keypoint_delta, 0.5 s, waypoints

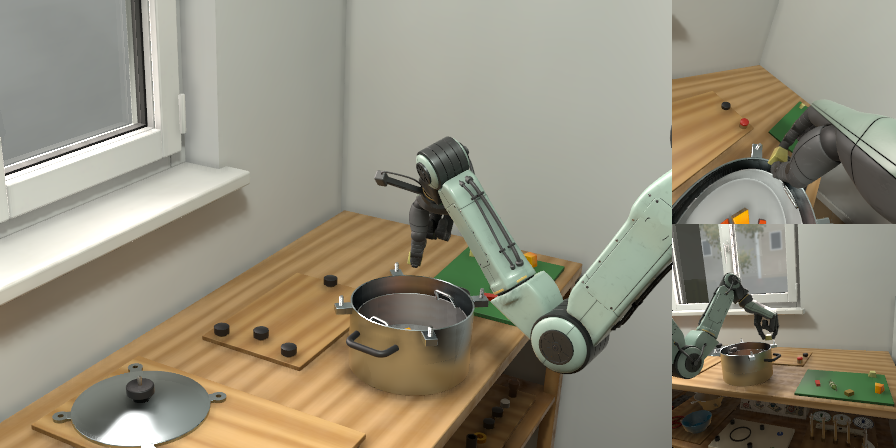R 169 702 1613, -13 99 6, 27 -2 96, 11, tips 20 35 148, 21 76 150, 8 54 76, -13 52 68. Base. Camera 1662, 1 37 93, 100 -2 0

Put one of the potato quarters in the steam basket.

R449554417492498509482499489t501510498i501489497m500500500r500500500 B500500499
